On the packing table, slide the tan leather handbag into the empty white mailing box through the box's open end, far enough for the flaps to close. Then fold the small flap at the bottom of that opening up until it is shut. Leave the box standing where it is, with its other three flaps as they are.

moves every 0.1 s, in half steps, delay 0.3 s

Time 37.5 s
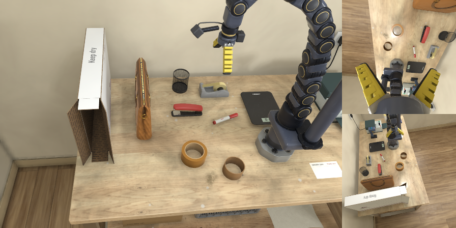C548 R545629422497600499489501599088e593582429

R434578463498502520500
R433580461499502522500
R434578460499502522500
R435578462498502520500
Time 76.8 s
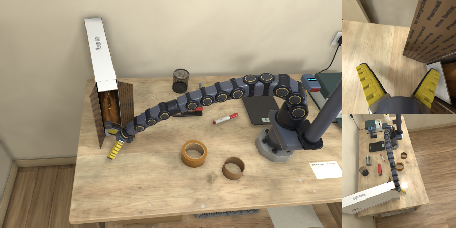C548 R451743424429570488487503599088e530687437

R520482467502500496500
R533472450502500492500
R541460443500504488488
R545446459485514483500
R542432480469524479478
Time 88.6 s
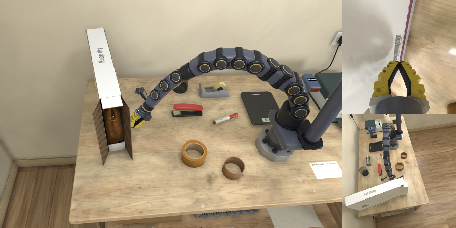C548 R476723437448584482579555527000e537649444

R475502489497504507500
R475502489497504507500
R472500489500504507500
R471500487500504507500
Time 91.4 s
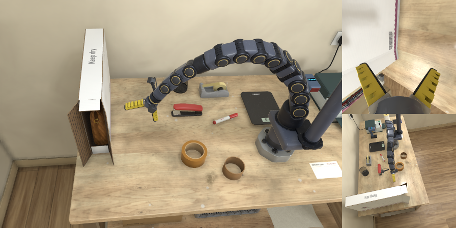C548 R483704433446584495584554507088e547631432

hold
hold
hold
hold
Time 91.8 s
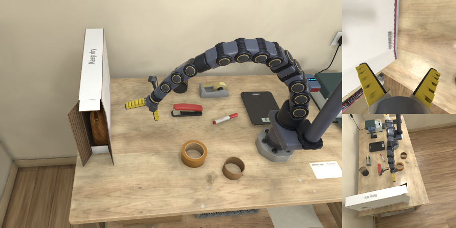C548 R484703433447585495584553507088e548630432

hold
hold
hold
hold
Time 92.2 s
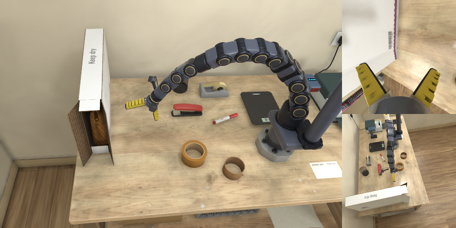C548 R484703433447585495584553507088e548630432

done
